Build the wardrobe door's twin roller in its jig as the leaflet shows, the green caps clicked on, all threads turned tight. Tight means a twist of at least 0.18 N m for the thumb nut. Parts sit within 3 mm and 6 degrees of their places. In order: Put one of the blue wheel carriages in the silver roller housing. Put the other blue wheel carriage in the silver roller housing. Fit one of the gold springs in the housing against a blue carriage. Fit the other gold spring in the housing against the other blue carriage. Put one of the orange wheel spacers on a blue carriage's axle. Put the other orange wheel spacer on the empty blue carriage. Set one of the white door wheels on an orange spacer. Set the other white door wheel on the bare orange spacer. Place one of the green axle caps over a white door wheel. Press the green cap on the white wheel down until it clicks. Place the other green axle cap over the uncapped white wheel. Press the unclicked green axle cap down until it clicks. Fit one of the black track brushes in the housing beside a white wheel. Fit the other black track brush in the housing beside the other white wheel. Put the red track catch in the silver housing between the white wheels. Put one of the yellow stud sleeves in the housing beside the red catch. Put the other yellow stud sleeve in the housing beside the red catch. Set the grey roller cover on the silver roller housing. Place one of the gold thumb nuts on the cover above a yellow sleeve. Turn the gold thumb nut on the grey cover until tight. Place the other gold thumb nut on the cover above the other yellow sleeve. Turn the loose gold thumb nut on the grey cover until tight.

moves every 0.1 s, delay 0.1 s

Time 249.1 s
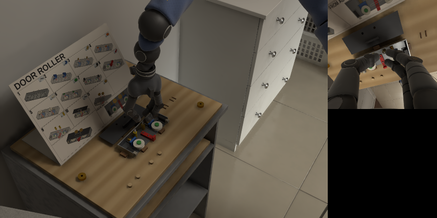C544 R481730488492600499592507538013t500481676i515517678m485517678e558577541

R485496505498535497500
R486498504499537497500
R487500504499537497500
R486502504499536497500
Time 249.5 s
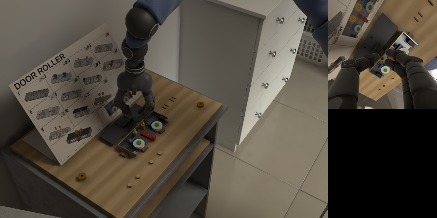C544 R474729490497600500599503486014t500481676i515517678m485517678e554583543

R487506504499535497500
R489508502500529498500
R493508502501520499500
R497504501501511500500
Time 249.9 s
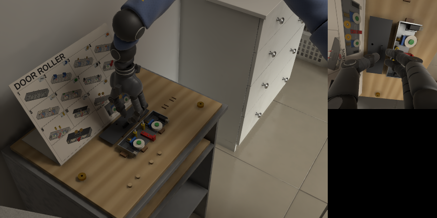C544 R469733492500600500584500446014t500481676i515517678m485518678e549592544

R500501500500504500500
hold
hold
R501502500
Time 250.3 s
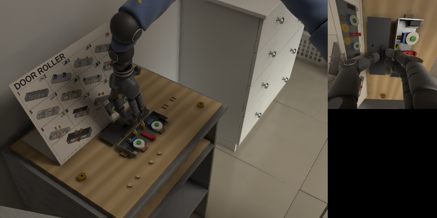C544 R468734492500600500582500443014t500481676i515517678m485518678e549593544

R501507500
R501511500
R501513500
R501510499500501500500
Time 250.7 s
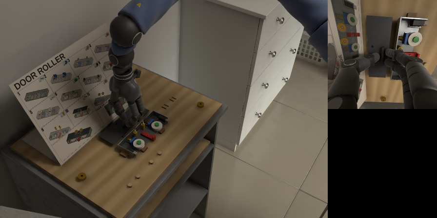C544 R468738492500600500582500443014t500481676i515517678m485518678e547596545

R502506499
R502501500
hold
hold
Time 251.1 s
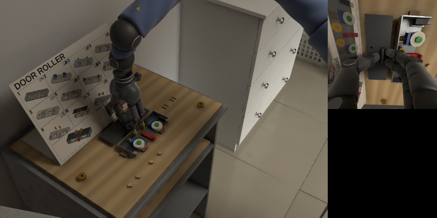C544 R468740492500600500581500442014t500481676i515517678m485518678e546597545

Rt500503500i500496500m500496500
Rt500504500m500495500
Ri500495500
Rt500504500i500495500m500495500
Rt500504500i500495500m500495500
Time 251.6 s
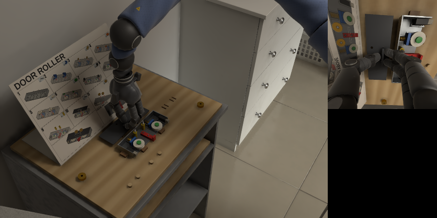C544 R468740492500600500581500442007t500484676i515513678m485514678e546597545

Rt500504500i500501500m500501500
Rt500501499i500499499m500499499
Rt500504498i500496498m500496498
Rt500506497i500492497m500492497
Rt500507497i500492497m500492497
Rt500507497
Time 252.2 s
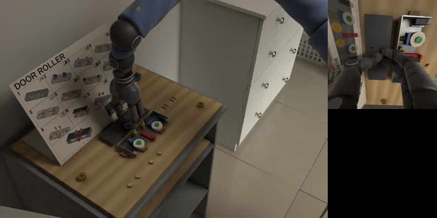C544 R468740492500600500581500442002t500487675i515511677m485511677e546597545

R501497500
R501494500
R502485499
R502476499
R502475500
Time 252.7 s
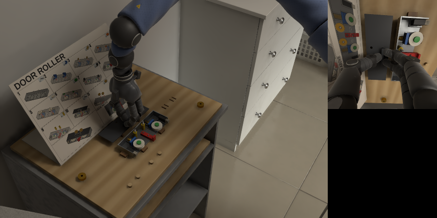C544 R468735492500600500581500442002t500487675i515511677m485511677e548594545

R502482500e501491496
R501490500e498496496
hold
hold
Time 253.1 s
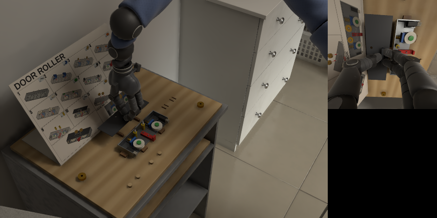C544 R468730492501600500581500442002t500487675i515511677m485511677e549591544

hold
R506497497
R512496492
R521496486
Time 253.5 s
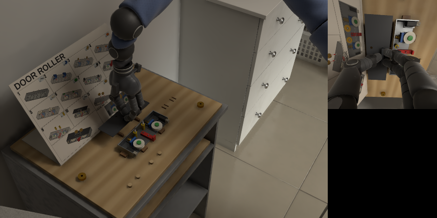C544 R470730490500600500581500442002t500487675i515511677m485511677e550590544

R527497482
R530499480499499500500
R529501481499499500500
R523502486
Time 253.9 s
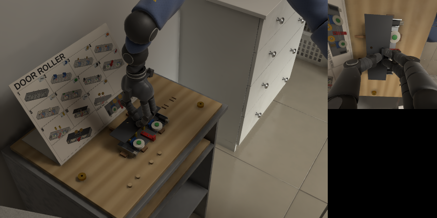C544 R482730483500600500582500443002t500487675i515511677m485511677e553589546

R515502490
R508501495
hold
hold
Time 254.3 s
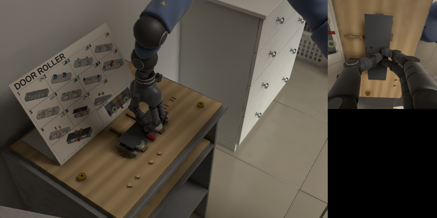C544 R486731480500600499582500443002t500487675i515511677m485511677e554589546

hold
R501499499
R501500499500500501500
R501502499
R501503500
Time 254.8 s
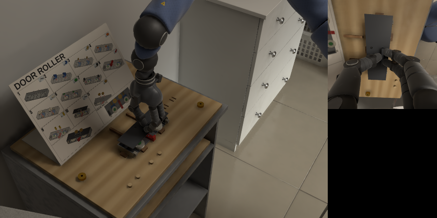C544 R485732480499600499582500443002t500487675i515511677m485511677e553590546

R501504500
R501504500
R502505499
R502506500
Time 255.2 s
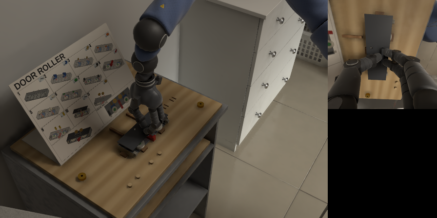C544 R485735480499600499582500443002t500487675i515511677m485511677e552591547

R501505500
R501503500
hold
hold
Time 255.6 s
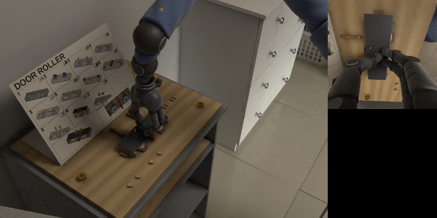C544 R485736480499600499582500443003t500486676i515511678m485512678e551593547

Rt500504499i500497499m500497499
Rt500501500i500500501m500500501
Rt500498500i500502500m500502500
Rt500497500i500503500m500503500
hold
Rm500502500
Rt500498500i500502500m500502500
Ri500502500
R501497500t500498500
R501494500
R499487497t500499501i500502501m500502501
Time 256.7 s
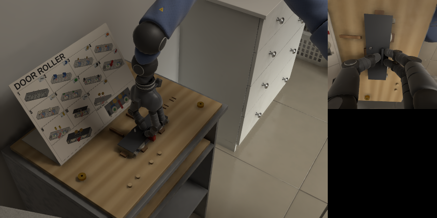C544 R485736480500600499582500443009t500483675i515514677m485515677e552592547

R495479494501499501500
R486476486501497500500t500499501i500502501
R474479476500494500500m500501500
R468486471500493500500e472517487
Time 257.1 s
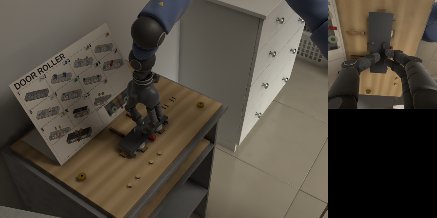C544 R481728476499600500584501445011t500482676i515516678m485516678e548591543

R470492473500494500500e471517485
R474496476500495500500
R476496478500495500500
R475497477500495501500
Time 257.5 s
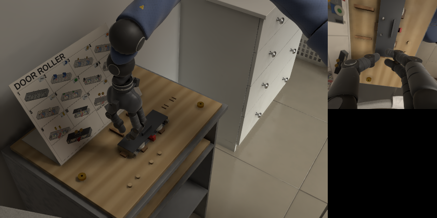C544 R468726465500600500588500453012t500482676i515516678m485517678e537595535

R475499477500494501500
R475501478499494501500e478494469
R473501476499494501500e479482458
R471503474500494501500e476484453
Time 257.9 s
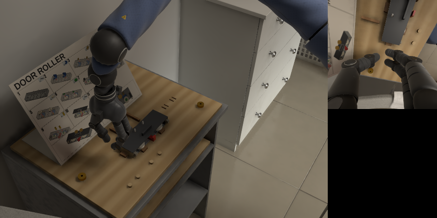C544 R456726455500600500592500461012t500482676i515516678m485517678e527589519

R469505471500494501500e474494455
R467512472499494500500
R467518473499493501500
R475519479499494501500
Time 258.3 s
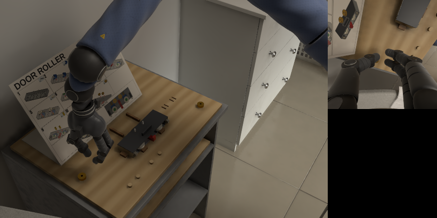C544 R442731442501600501595499469012t500482676i515516678m485517678e516588499

R485516486
R494508494499499501500
R500502499
hold
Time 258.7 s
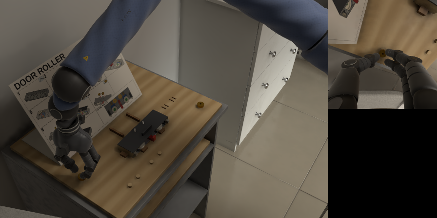C544 R436737437501600500597499474012t500482676i515516678m485517678e512591493

R502498500500500501500
hold
Rt500498500i500502500m500502500
Rt500492500i500508500m500507500
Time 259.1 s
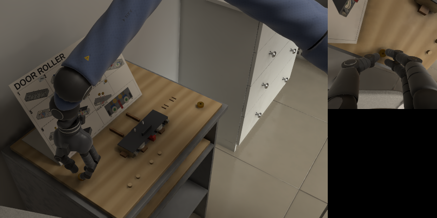C544 R436737437500600500597500474012t500482676i515517678m485517678e512591493

Ri500507500m500507500
hold
hold
R501501500
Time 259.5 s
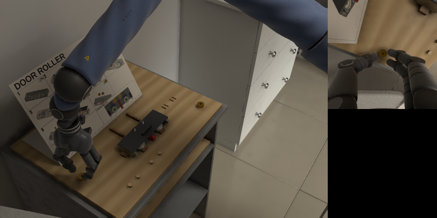C544 R436737437500600500597500474026t500474676i515523678m485523678e512591494

R500504500
R500509501
R501513501
R501511500
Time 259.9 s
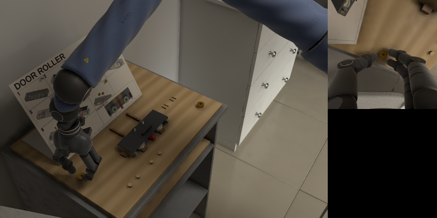C544 R435741437500600500597500474027t500474676i515524678m485524678e511593493

R501506499
hold
R502499500
hold
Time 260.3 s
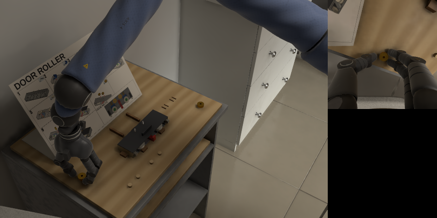C544 R435743437500600500597500474027t500474676i515523678m485524678e510594493

hold
Rt500505500i500496500m500495500
Rt500509500
R502499500t500504500i500495500
Rt500505500i500495500m500495500
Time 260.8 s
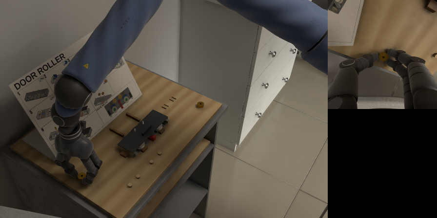C544 R435743437500600500597500474019t500480677i515521678m485520678e510594493

Rt500499500i500495500m500499500
Rt500501500i500498500
Rt500504499i500497499m500497499
Rt500507497i500495498m500494498
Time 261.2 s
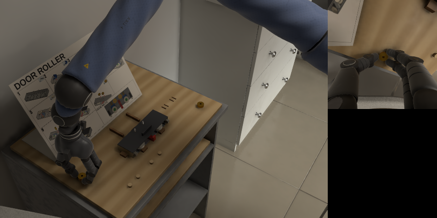C544 R436743437500600500597500474018t500479677i515520679m485520678e510594493

Rt500509496i500493497m500493497
R502498500t500508497
R501494500i500493498m500494498
R501486500t500505499i500495499m500496499
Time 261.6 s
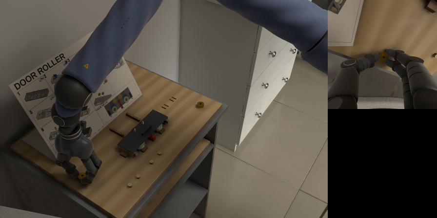C544 R435743437500600500597500474014t500482676i515519678m485518677e510594493

R502481500
R502481500i500496499
R502486500
hold
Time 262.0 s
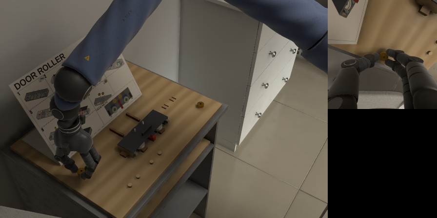C544 R436737437500600500597500474014t500481676i515519678m485518678e512590494

R501497499
hold
hold
R506491505500496500500
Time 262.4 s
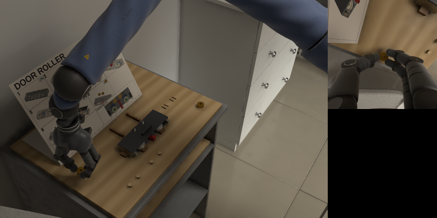C544 R435736437500600500597500474014t500481676i515519678m485518678e512590494

R511484510500491500500
R520480519500484500500e514496526
R528479528500477500500
R532482534500473500500t500506498i500495498
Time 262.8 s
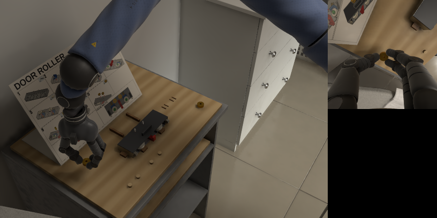C544 R443730445500600500600500496014t500481676i515519678m485518678e520586505

R534487535501470500500i500494498m500495499e526483525
R536492535501469500500t500508497i500493498m500494498e527473513
R538495538501467500500e529471512
R540497542501465500500i500494498e530478518
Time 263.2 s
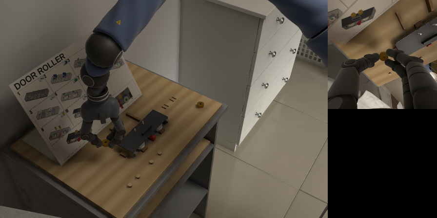C544 R455726459499600500594501535014t500481676i515518678m485517678e529579513

R541504543501465500500e527486520
R538509540501467499500e522490516
R529511530501475499500e513495510
R519510518500484500500e505500506
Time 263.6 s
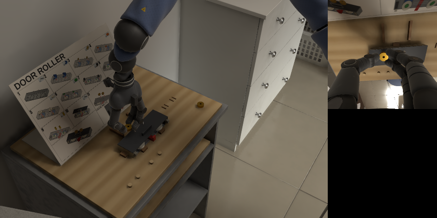C544 R473730477499600500563500578014t500482676i515518678m485517678e544570522

R510505508500492500500
Rt500506498i500495498m500496499
Rt500505498i500496498m500497499
hold
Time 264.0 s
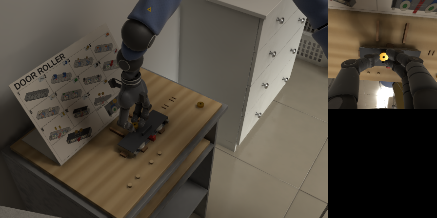C544 R475732480499600500557500582014t500481676i515519678m485517678e545569523

R501499500
Ri500496499
R501500500
R501501499
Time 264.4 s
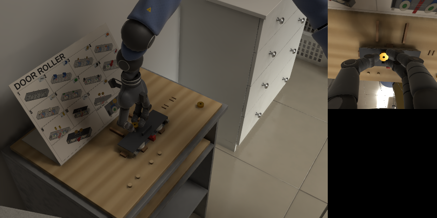C544 R475732480500600500557500582014t500481676i515519678m485518678e545569523

R501503499
R501504499
R501504500
R501504500
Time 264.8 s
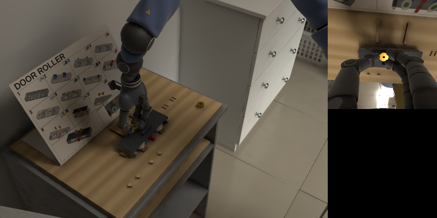C544 R475734479500600500557500582014t500482676i515519678m485518678e544571523

R502503500
hold
hold
Rm500497499
R501499500t500502500i500499500m500499500
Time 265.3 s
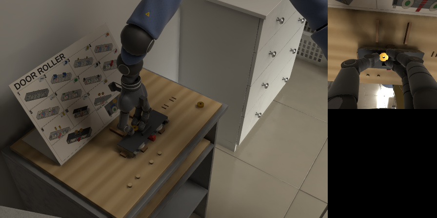C544 R475735479500600500557500582016t500480676i515519678m485519678e543572523

Rt500499500i500501500m500501500
Rt500498500i500502500m500502500
Rt500498500i500503500m500502500
Ri500502500m500502500
Ri500501500
R502496500500499500500i500499500m500501500
R502494501501498500500i500499500
R503493502501488500500
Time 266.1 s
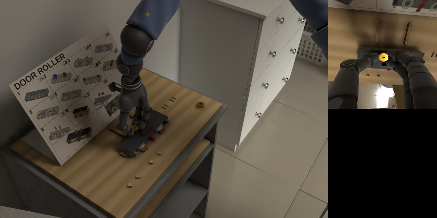C544 R475735480500600500557500582020t500479676i515521678m485521678e543571522

R503493501500477500500
R502495500500467500500
R501496500500460500500
R501496500500458500500t500499500
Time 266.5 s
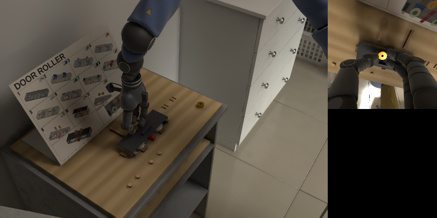C544 R475733480500600501522499598020t500479677i515521678m485521678e543566517

R501496500500458500500i500501500e495489480
R501496500500465500500
R501497500500474500500t500499500
R502498500500486500500m500501500
